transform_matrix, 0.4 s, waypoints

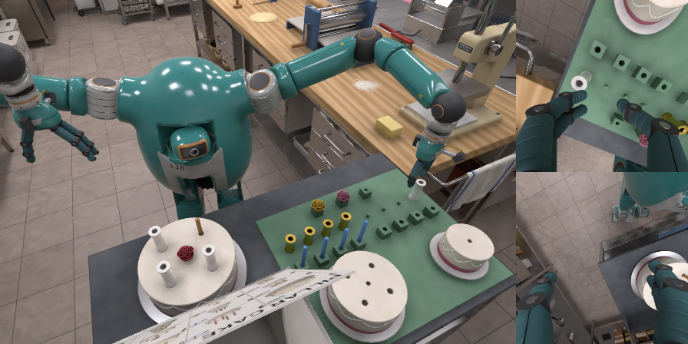R 261 -278 297, 0 0 -100, 0 100 0, 126, tips 0 -75 146, 12 74 147, -12 74 147. L 267 656 131, 0 1 -100, 69 -72 -1, 42, tips 0 30 146, 12 -29 146, -12 -29 146. Base. Camera 854 168 786, -71 4 -71, 8 100 -2
right matrix: -1.000 0.000 0.002 0.261 0.000 1.000 0.001 -0.278 -0.002 0.001 -1.000 0.297; gripper: 0.126; thumb: 0.000 -0.075 0.146; index: 0.012 0.074 0.147; middle: -0.012 0.074 0.147
left matrix: 0.719 0.695 -0.004 0.267 0.695 -0.719 0.007 0.656 0.002 -0.008 -1.000 0.131; gripper: 0.042; thumb: 0.000 0.030 0.146; index: 0.012 -0.029 0.146; middle: -0.012 -0.029 0.146
base: 0.000 0.000 0.000

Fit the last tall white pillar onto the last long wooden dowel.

left matrix: 0.719 0.695 -0.003 0.251 0.694 -0.719 0.013 0.698 0.007 -0.012 -1.000 0.107; gripper: 0.043; index: 0.012 -0.030 0.146
